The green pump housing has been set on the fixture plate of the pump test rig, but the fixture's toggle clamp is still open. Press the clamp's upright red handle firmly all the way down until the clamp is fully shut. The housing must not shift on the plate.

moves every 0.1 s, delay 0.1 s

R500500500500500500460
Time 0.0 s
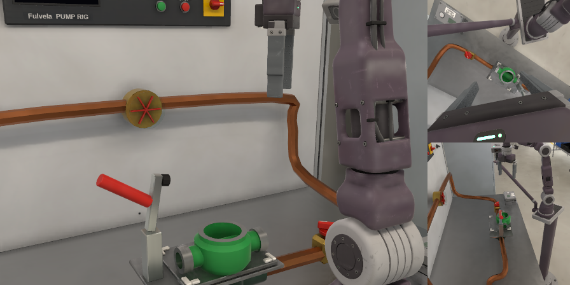C514 R531523439500600500472500404110e544477382

R496501499500501500460
R490502496500502500460
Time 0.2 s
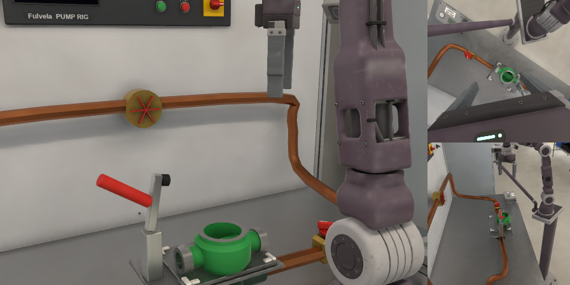C514 R531523439500600500472500404110e544477382

R479504493500504500500
R468507489500506500460
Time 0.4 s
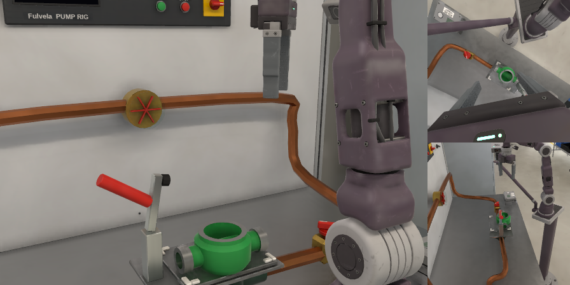C514 R529523438500600500470500405087e544477381

R457510486500508500460
R450511483500511501460
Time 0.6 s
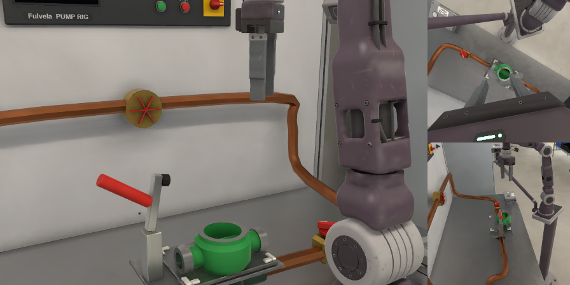C514 R521525436501600500465500406047e543477380

R446513482500512501463
R446513482500512501500
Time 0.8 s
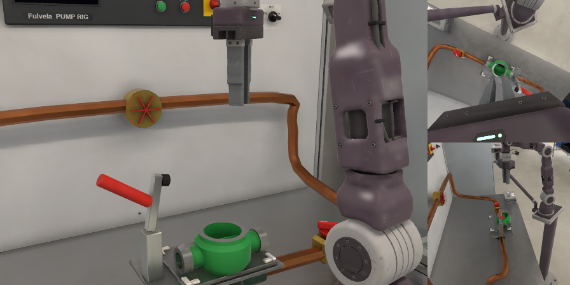C514 R511527432501600500458501409007e542477380

R446514482500512501500
R445515482499513501500
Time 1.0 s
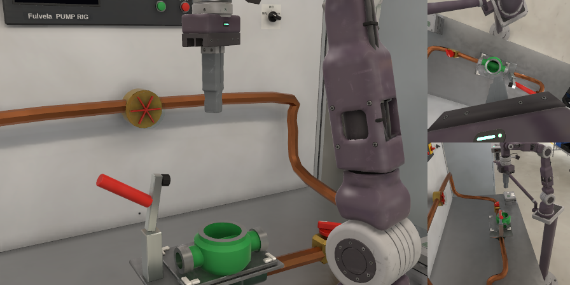C514 R500530428501600501450501413000e539477381

R445516482499513501500
R446516483500513501500
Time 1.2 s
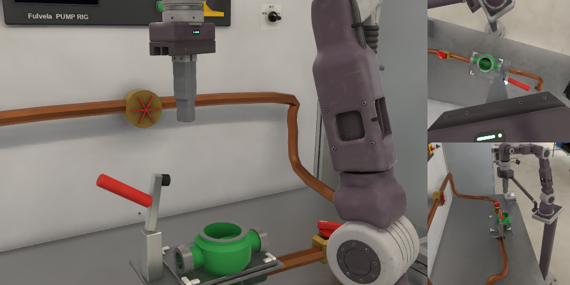C514 R488533424501600500442501418000e534478382

R445518483500512501500
R446519483500512501500
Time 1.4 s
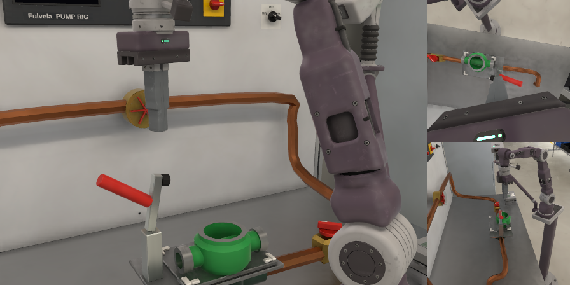C514 R477537421501600500435501424000e528480384

R447521484500513501500
R449523485500513501500
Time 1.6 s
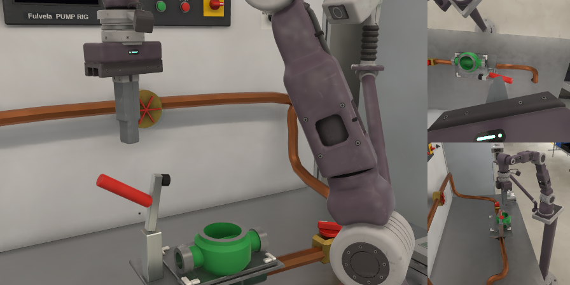C514 R466541417501600500429501430000e520483385

R453526487500512502500
R459528490500512502500
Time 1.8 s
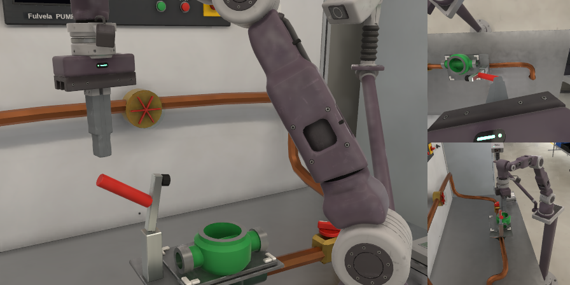C514 R456546414501600500423501437000e512487386

R473529496500511501500
R487531502500510501500
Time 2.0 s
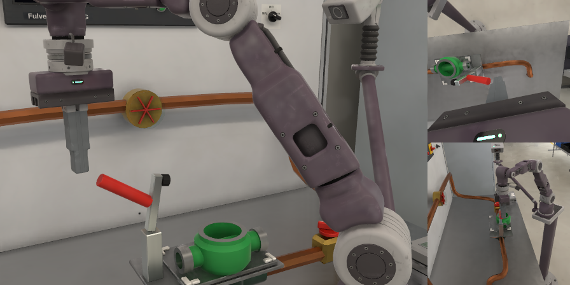C514 R449551412501600500418501443000e506490386

R502526507500508501500
R512517510500505501500
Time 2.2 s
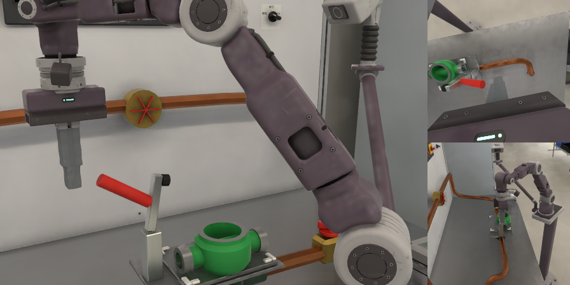C514 R447558412501600500414501449000e503492386

R516507511
R516499509
